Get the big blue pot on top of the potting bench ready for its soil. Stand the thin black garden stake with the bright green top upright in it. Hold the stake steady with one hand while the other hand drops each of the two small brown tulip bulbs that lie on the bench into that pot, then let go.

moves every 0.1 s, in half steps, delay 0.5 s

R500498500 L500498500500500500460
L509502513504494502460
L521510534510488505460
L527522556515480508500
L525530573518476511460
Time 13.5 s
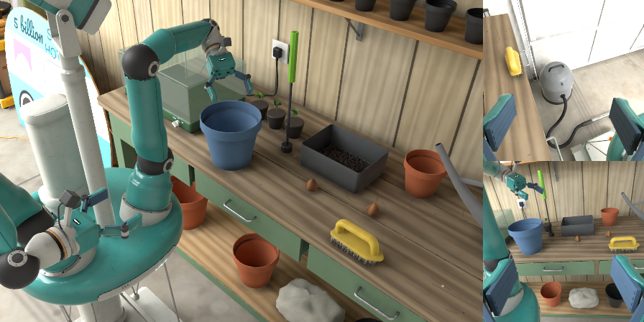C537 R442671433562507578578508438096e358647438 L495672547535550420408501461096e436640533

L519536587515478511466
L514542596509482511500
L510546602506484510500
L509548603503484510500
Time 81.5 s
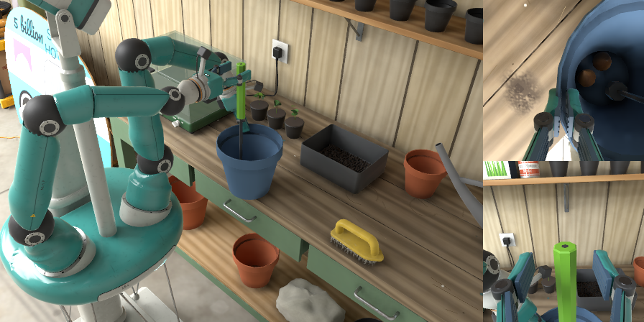C537 R497653550569500572572500431063e394644475 L503719583537593496495498400005e430639542

R454504421488510513500
R460506432488510513500
R469504445491508511500
R479502460494506508500
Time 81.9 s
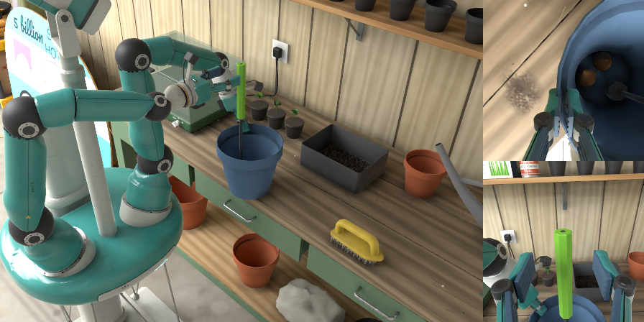C537 R489653540570501571571500430063e385641468 L503719583537593496495498400005e430639542

R490502479
R498500494
R500498500498500501500
R501498502
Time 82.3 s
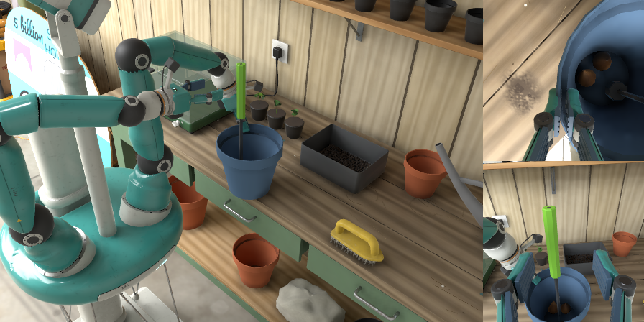C537 R479655524574513566566500425063e370640459 L503719583537593496495498400005e430639542

hold
hold
hold
R500498503
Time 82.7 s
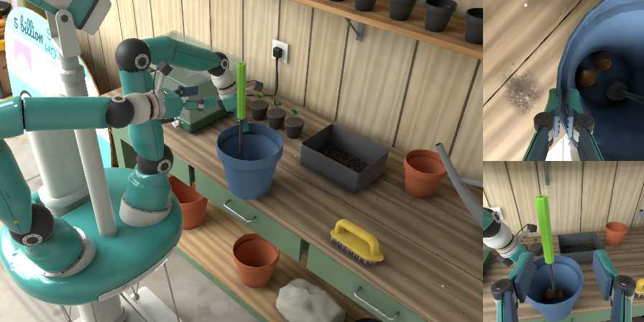C537 R476655518576517563564500423063e365641457 L503719583537593496496498400005e430639542

hold
R500498503
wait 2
L504494505
L502494506
L501492507
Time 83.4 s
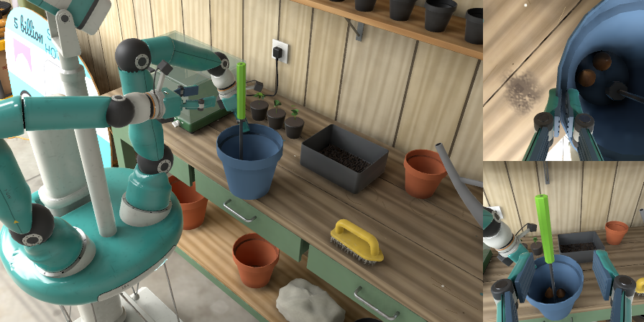C537 R476655519576517563564500423063e365641457 L503719583537593496496498400005e430639542

L501490510
L499490511
R498496501 L498490510
L498490507
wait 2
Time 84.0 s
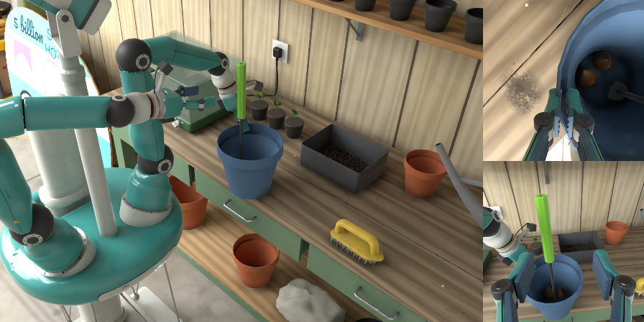C537 R476655519575518563564500423063e365641457 L503719584537593497496498400005e430639542

hold
L500490503
L498490504
L496490508
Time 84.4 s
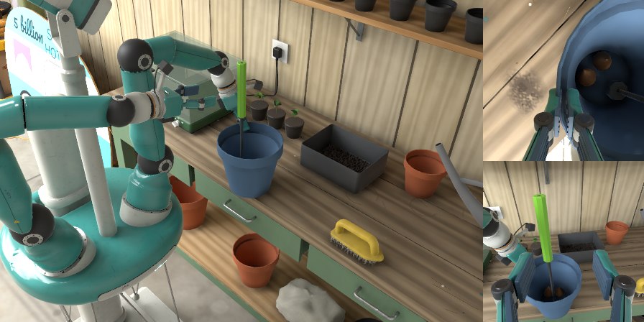C537 R476655519575518563564500423063e365641457 L503719585537593497497498400005e431639542

L495490512
L495490515
L493490519
L488490523
L486492527
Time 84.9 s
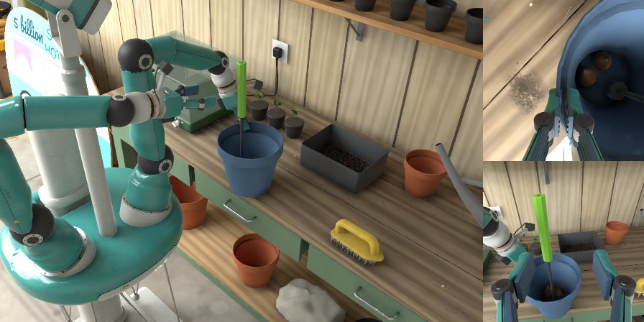C537 R477655519575518563564500423063e365641457 L503719586537593497497498400004e432639542

L486492530
L486492533
L487492534
L487492534
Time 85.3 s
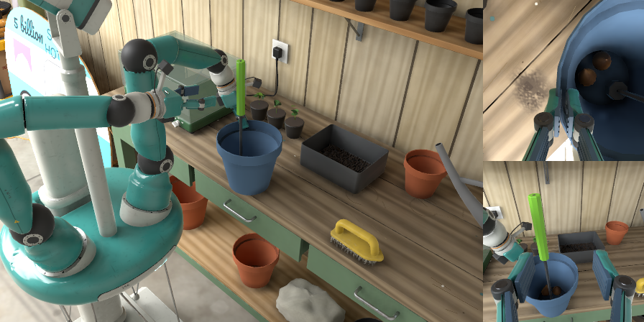C537 R477655519575518563564500423063e365641457 L502719589537593497497498400005e434639541

L484490534
L484490534
L484492534
L487492534
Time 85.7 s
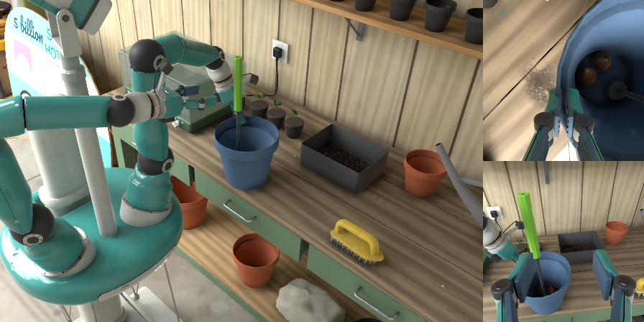C537 R477655519575518563564500423063e365641457 L499719595537593497497498400004e440639541

L487492534
L486492536
L484492534
L486492533
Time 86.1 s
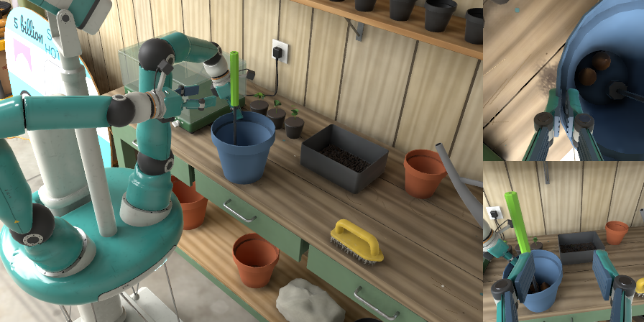C537 R477655519575518563564500423063e365641457 L497719603537593497497498400004e445640544

L486492533
L486490533
L486490533
L488492529
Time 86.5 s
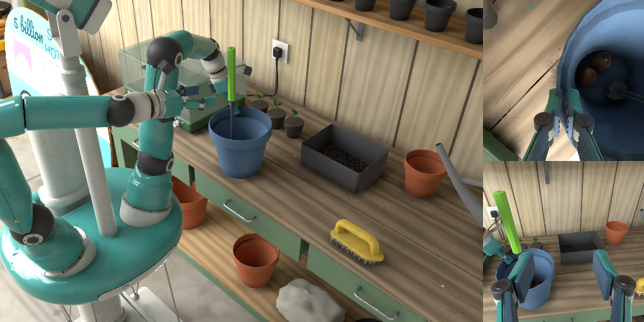C537 R477655519575518563564500423063e365641457 L495719609537593497497498400004e450641548

L488492526
L491492521
L493492516
L493492511
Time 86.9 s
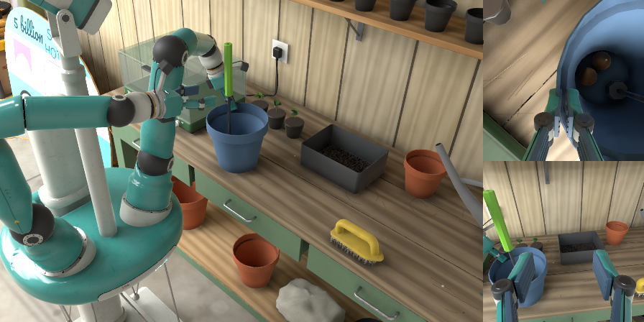C537 R477655519575518563564500423063e365641457 L492719617537593497497498400004e453642553

L494492508
hold
L498494501
hold
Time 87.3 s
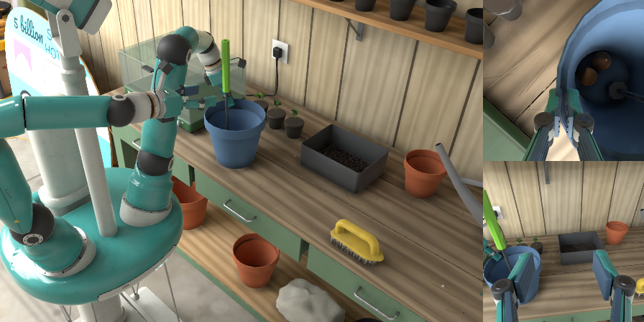C537 R477655519575518563564500423063e365641457 L490719623537593497497498400004e454643558

L497496500
hold
hold
L497496500497500500526
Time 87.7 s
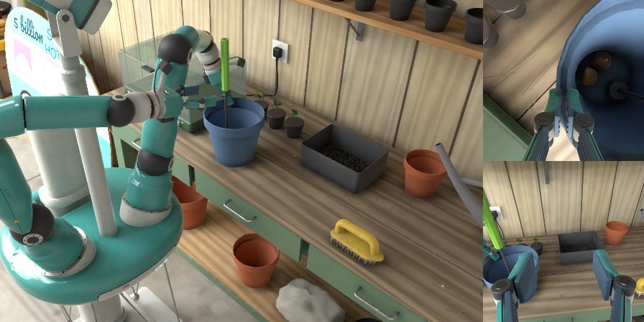C537 R476655519575518563564500423063e365641457 L489719625537593497497498400004e455643559

hold
hold
hold
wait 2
L500484500
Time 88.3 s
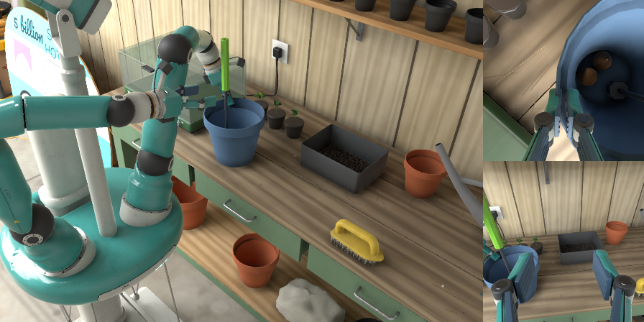C537 R476655519575518563564500423063e365641457 L489719625537593498497499400005e455643559

L500460503
L502436506
L505422509
L511414517500500500528
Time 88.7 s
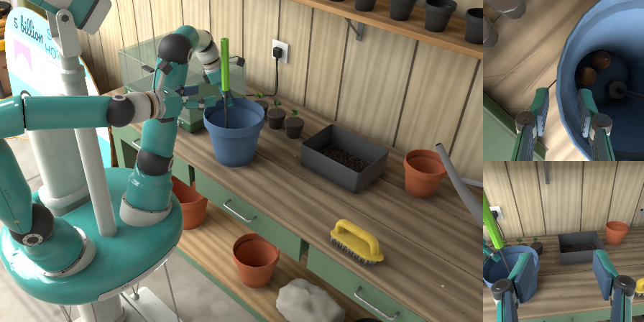C537 R476655519575518563564500423063e365641457 L489719625537593497497498400032e455643560

L518408527
L524406535
L528406536502500499500
L528412536
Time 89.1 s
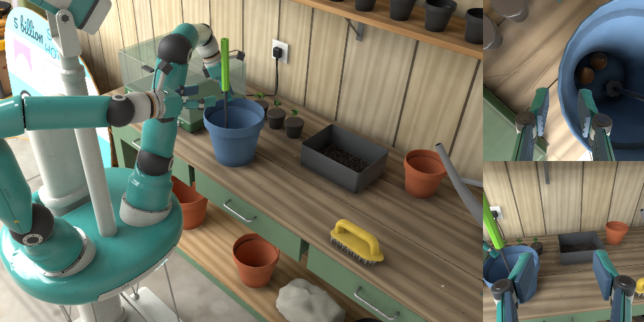C537 R476655519575518563564500423063e365641457 L489712626537593497497498400032e455643558

L527420535
L523434527
L518450521
L512468514
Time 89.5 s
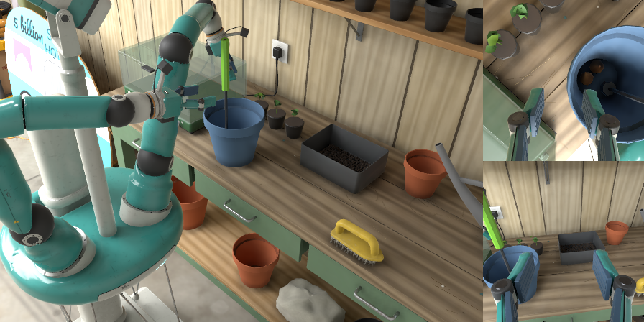C537 R476655519575517563564500423063e365641457 L492692631537593497497498400049e455644563

L505484506
hold
L501498502
hold
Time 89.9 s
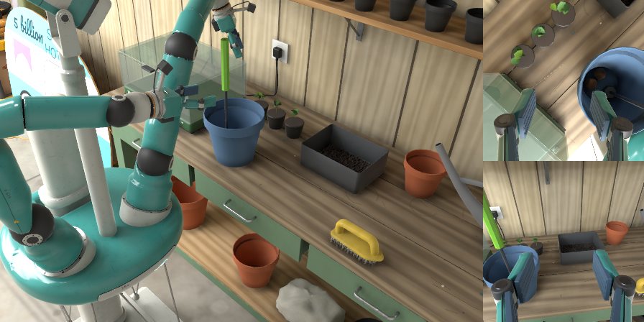C537 R476655519575517563564500423063e365641457 L497677637537593498497499400060e457649575

hold
hold
hold
hold
